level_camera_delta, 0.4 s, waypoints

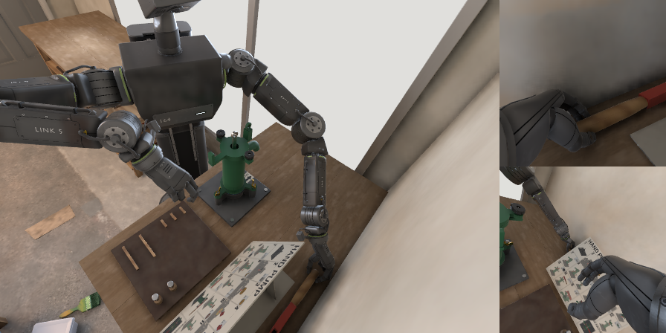R -131 509 327, 0 100 0, 93 0 -36, 38, tips 12 14 105, 20 65 105, 5 65 105, -8 34 55, -18 33 50. L 276 821 226, -28 87 -41, -73 9 67, 20, tips 13 -21 104, 20 -53 105, 5 -53 105, -8 -34 48, -18 -34 44. Base. Camera 839, 6 77 64, 100 -7 0

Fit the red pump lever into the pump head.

R500500500500500501501t500499500i501500500m500500500r500500500l500500499 L548498553499502501485t502476492i498513496m499510496r499499499l500500500 B500500500
